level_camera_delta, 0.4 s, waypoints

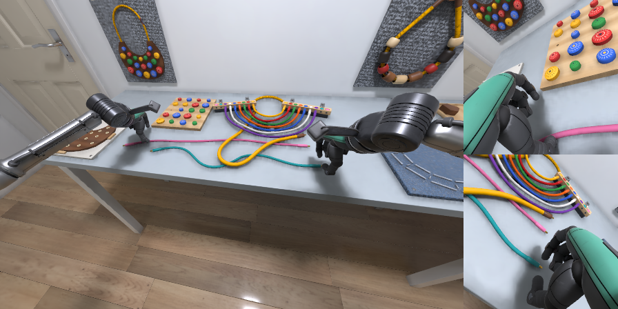R 222 335 301, 0 100 0, 6 0 100, 15, tips 17 26 106, 17 68 108, 6 43 74, -10 40 66, -21 39 59. L -332 357 504, -5 98 19, 26 20 -95, 40, tips 14 -8 119, 15 -83 117, 6 -43 74, -10 -40 66, -22 -39 60. Base. Head 10 27. Camera 378, -4 69 72, 100 5 0

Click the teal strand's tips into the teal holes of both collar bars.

R500500500500500500501t500500500i500500500m500500500r500500500l500500500 L521489468493500498479t503485487i502512491m500500500r500500500l501500500 B500500500 E500500
